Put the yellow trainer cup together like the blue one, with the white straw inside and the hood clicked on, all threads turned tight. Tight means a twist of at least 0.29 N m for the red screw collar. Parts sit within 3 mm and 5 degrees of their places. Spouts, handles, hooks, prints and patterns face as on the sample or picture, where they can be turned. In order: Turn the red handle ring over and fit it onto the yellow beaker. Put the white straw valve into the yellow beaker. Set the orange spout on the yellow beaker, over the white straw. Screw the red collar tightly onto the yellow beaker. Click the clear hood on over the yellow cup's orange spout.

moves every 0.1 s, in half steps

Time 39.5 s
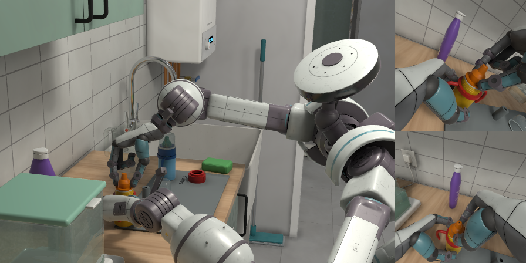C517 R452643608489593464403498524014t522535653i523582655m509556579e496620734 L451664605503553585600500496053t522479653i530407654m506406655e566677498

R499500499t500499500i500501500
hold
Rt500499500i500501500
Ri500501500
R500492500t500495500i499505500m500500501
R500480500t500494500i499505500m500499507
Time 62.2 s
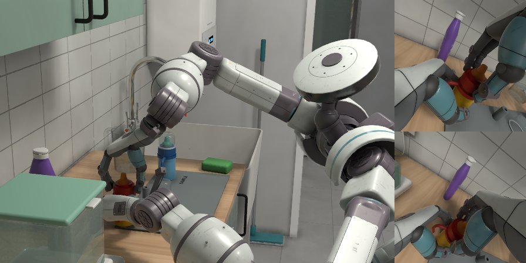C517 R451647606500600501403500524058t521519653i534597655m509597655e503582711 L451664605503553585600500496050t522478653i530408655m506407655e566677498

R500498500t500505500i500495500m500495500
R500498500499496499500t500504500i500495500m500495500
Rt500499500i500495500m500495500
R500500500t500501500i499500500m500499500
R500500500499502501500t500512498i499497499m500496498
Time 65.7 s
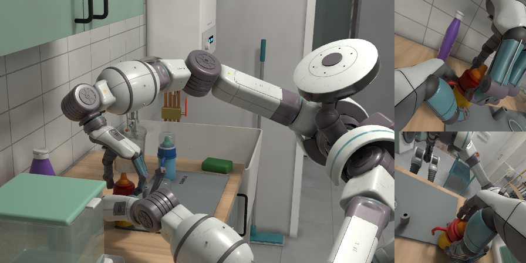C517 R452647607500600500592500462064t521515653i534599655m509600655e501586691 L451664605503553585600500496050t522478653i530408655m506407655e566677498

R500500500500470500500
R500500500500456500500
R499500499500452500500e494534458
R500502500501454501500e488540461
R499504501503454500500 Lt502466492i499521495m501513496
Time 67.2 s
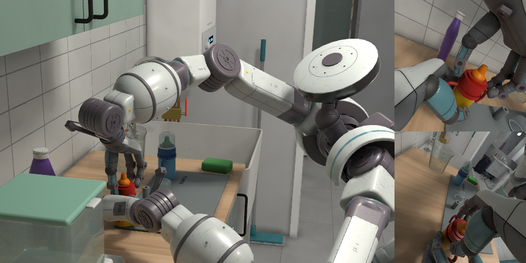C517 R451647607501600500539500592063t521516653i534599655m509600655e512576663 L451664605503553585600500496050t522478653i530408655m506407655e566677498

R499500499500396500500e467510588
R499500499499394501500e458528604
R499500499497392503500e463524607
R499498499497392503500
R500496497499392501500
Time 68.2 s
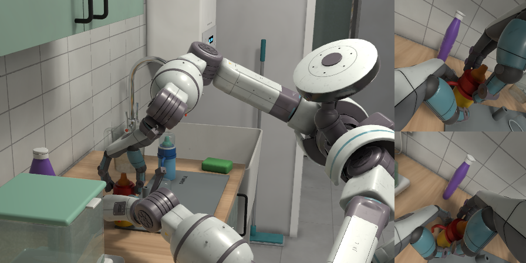C517 R451647606500600501403500526059t521518653i534597655m509598655e502582710 L451664605503553585600500496050t522479653i530408655m506407655e566677498

R500498497497490500500t500505500i500495500m500495500
Rt500504500i500495500m500495500
Rt500499500i500495500m500495500
Ri500499500m500498500
Rt500512498i499496499m500496498
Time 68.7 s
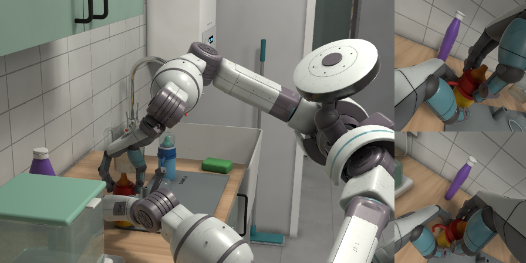C517 R451647606500600500403500524054t522518653i534592655m509593655e502582712 L451664605503553585600500496050t522479653i530408655m506407655e566677498

R501500499500512500500t501525496i499491498m500491497
R500500500500532500500t502533493i499486497m499486496
R500498500500560500500t503530493
R500500500500588500500t503531493i498484497m499484496
R499500499500604500500
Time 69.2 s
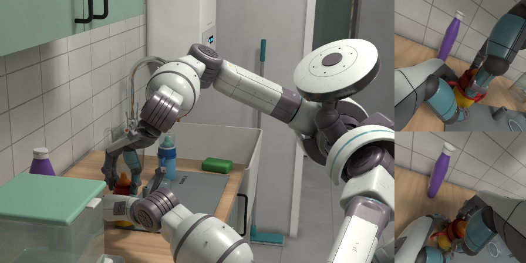C517 R451647607500600499428501570049t521522653i534591654m509592654e502582700 L451664605503553585600500496050t522478653i530408655m506407655e566677498

R499500499503608500500e508500391
R500500500503610500500e514496391
R503500500503610500500e525484396
R501500501501606499500e537470399
R501500501501602499500e541472403
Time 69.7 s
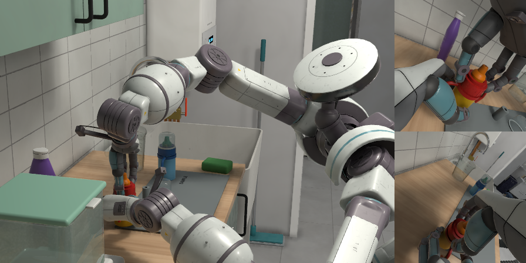C517 R451648607500600499522501598049t521522653i534591654m508592654e507579673 L451664605503553585600500496050t522479653i530408655m506407655e566677498

R500498500500590500500e533484423
R499496499500566500500e522494446
R500496500500548500500e514498466
R501498501500542500500e510500476
R500496500500542500500e504506484
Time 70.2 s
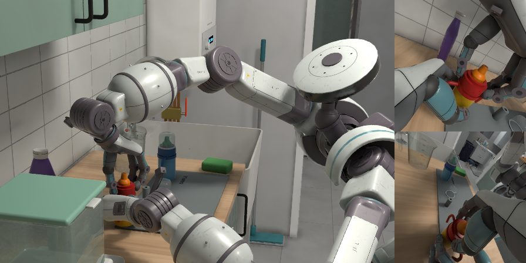C517 R451648607499600500571500571049t519522653i534590654m508592655e513577660 L451664605503553585600500496050t521478653i530408655m506407655e566677498

R500496500499542499500t505532493e497508494
R500498500499542499500 Lt504466492m500512497
R499498501500542500500e482518524
R500498503500538500500t509531493i498486497m500484495e476520536
R500498503499528499500
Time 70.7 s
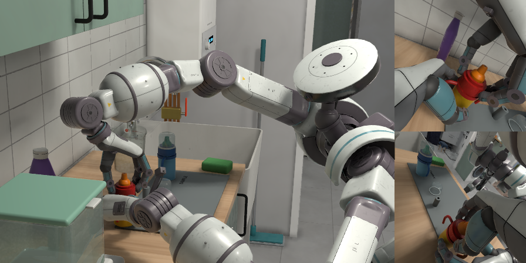C517 R451648607500600500591500541048t515522653i535589654m509593655e510581662 L451664605504553585600500495050t520478653i530408655m506406655e566677498

R500500500500488500500t513531493e507494490 L500500500500500500500
hold
hold
Lt506467492m500513496
R497500503
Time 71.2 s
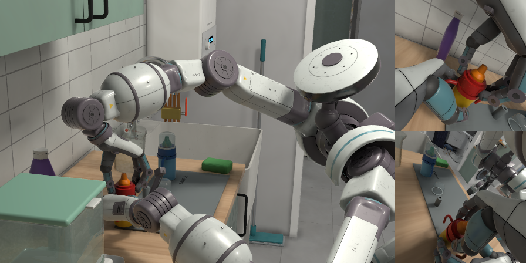C517 R452648607500600500587500549049t519522653i535590655m509592654e511580661 L451664605505553585600500494050t521478653i530408655m506407655e565677498

R499498501500496500500e506496491
R500500500500482500500e514488483
R501500499500476500500
hold
hold
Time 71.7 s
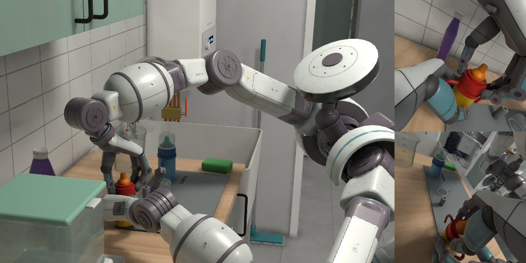C517 R452647607500600500580500559049t523522653i535591655m509591654e513578658 L451664605504553585600500495050t523478653i530408655m506407654e566677498

R499500501
hold
R500500500501496501500
R500500500501484501500
R500500500500480500500
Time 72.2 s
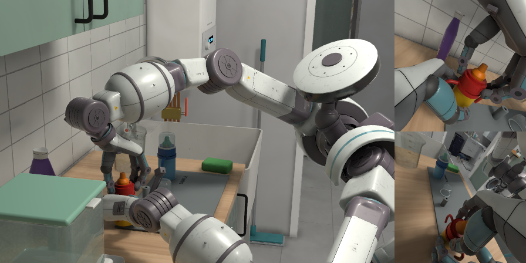C517 R451647607500600500576500565049t526521653i534591655m509590654e514578658 L451664605504553585600500495050t523478653i530408655m506408654e566677498

Rt503532492i497484496m500487496
hold
Rt500532492
hold
R500500500501496501500e499500504 Lt501466492
R500500500500490500500t499532493e497500506
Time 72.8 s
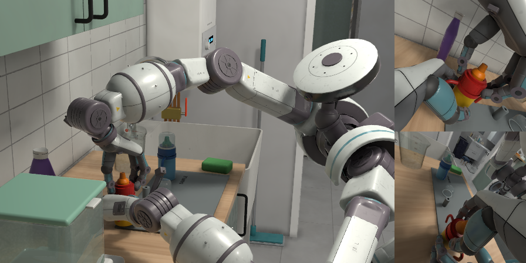C517 R451647607500600501573500569049t526521653i533591654m509590654e514578658 L451664605504553585600500495050t524478653i530408655m506408654e566677498

R500500500500488500500e500498506
hold
Rt497532493
hold
hold
R500500500500520500500t496532492i499484497m500488497e500504497
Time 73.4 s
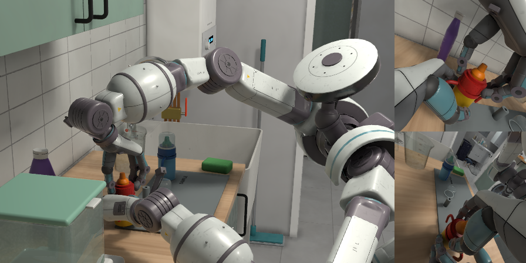C517 R452647607500600500572500570049t526521654i533591654m508590654e513578659 L451664605503553585600500496050t523478653i530408655m505408654e566677498

R500500500499542501500
R499500501500550500500
R500500503500550500500e478518529
R500500500500542500500t505531493m500485496e476520536
R500500500499530499500t510530493m500483495e482516533
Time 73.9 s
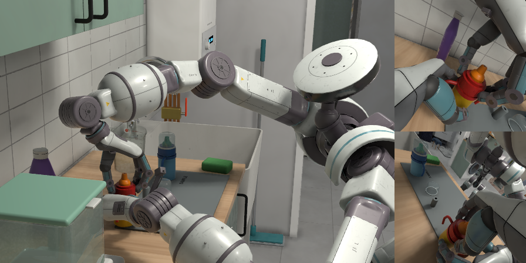C517 R451648607500600501594500534048t512523652i535589655m509593655e509582664 L451664605505553585600501494050t519478653i530408655m506406655e566677498

R500500500499516499500
Rt514530494
Rt515531494
hold
Rt512524496i497490498m499487496
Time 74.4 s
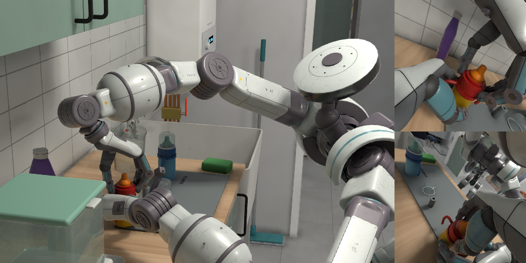C517 R452648607500600501595500532048t514523653i535589655m510593655e508583665 L451664605506553585600500493050t519477653i530408655m506406655e565677498

Rt504508499i499496499m500495499 Lt507467492
Rt499500500i500501500m500501500
Rt499500500
Rt501500500i500501500m500501500
Rt501500500i500501500m500501500
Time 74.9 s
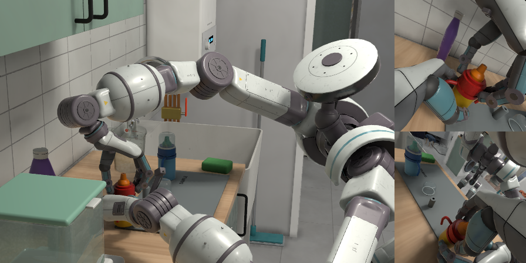C517 R451648607500600501595500530053t512520653i535591655m510595655e508583665 L451664605504553585600500495050t521478653i530408655m506407654e566677498

Rt501498500i500503500m500503500
Rt504496500i499507500m500505500
Rt507497501m499502500
Rt507500501i499503500
Rt505502500
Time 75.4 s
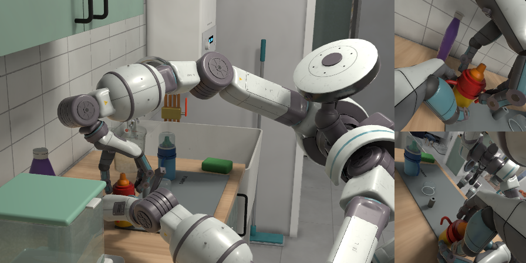C517 R451648607500600501595500530060t519517653i534597655m509598655e508583666 L451664605504553585600500495050t522478653i530408655m506407654e566677498

hold
Rm500499499
Rt501501500
R500500500500496500500
R500500500500478500500t501502500
R500500500499456501500e528474460
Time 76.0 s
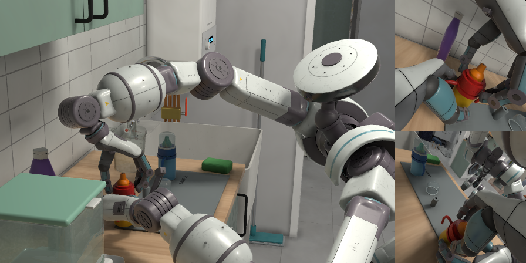C517 R451648607500600500591500541058t522518653i534597655m509597654e508583665 L451664605504553585600500495050t522478653i530408655m506407654e566677498

R501498499501430501500
R504496499501410501500e521470484
R503500500500400500500e496482527
R497500503500398500500e482492558
R499500501500396500500e470506580
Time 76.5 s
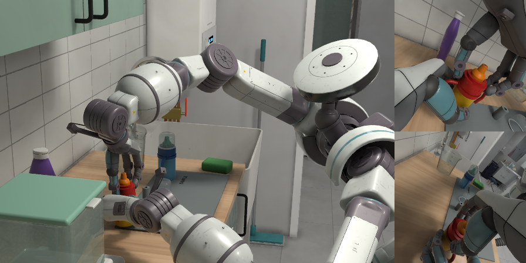C517 R451648607501600500528500596058t522518653i534597655m509597654e511577666 L451664605504553585600501495050t522478653i530409655m506407654e566677498

R501498499500394500500e462522597
R500498497500414503500t499502500e464530583
R500498497500446503500t498501500i500501500m500501500e475530560
R500490497499470501500t498497501i500504500m500505500
R500480500496482501500t499495501i500505500
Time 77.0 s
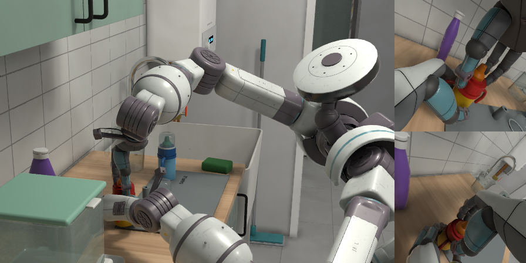C517 R451646606500600499471501596063t521517654i534600655m509600654e503582683 L451664605504553585600500495050t522478653i530408655m506407654e566677498

R503460503494482503500t499495500
R504444510494476506500t501498499
R509444522492470509500
R516456538490466507500t501500500
R524476559489464506500
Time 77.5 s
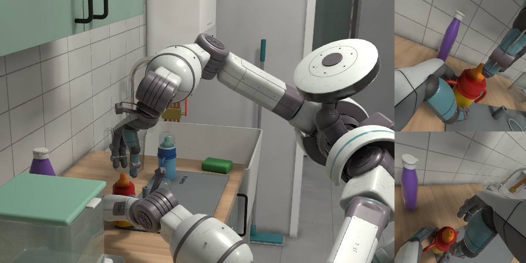C517 R454634612495600492446504584068t521514653i534602655m509602654e506574698 L451664605504553585600500495050t522478653i530408655m506407654e566677498

R528494575490464507500
R531510580490464507500
R532520582492464506500
R532528582490464504500
R531532580489464506500
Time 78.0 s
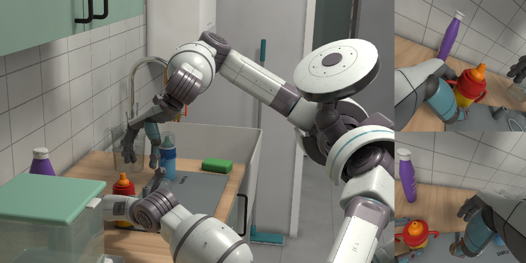C517 R462638634493598481420506560068t521514653i534602655m509602654e510576736 L451664605504553585600500495050t522478653i530408655m506407654e566677498

R531534580489464506500e523574640
R531532580492464506500e530582635
R528534580492466506500e547570629
R529534579489464506500e566562628
R529534576489464506500
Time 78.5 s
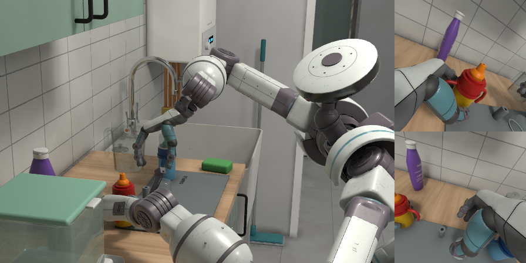C517 R470647655495595470404504529068t521514653i534602655m509602654e522595773 L451664605504553585600500495050t522478653i530408655m506407654e566677498

R528534572492466506500
R522534558493470504500
R513530541493476504500
R507522524494486503500 Lt502466492i499521495m501511498
R502512510497494500500
